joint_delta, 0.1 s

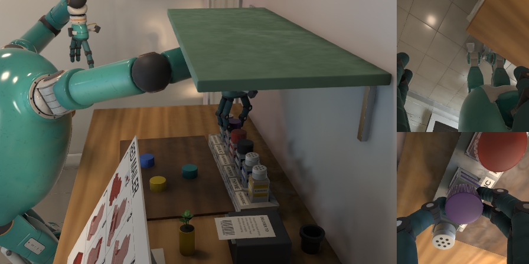R joints 133 98 -105 85 -72 92 10, 487 -486 120, -1 0 -100, -100 -3 1, 33, tips 0 -26 145, 12 24 146, -12 25 146. L joints 107 74 -34 130 -55 114 1, 321 197 195, 0 1 -100, 0 -100 -1, 126, tips 0 75 145, 12 -74 147, -12 -74 147. Torso joints 403. Base. Camera -330 -1384 617, 56 73 -40, 80 -61 0

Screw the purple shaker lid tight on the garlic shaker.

R503500496499502498768485t500532485i500473490m500473490 L499500500500499499499500 B500500500
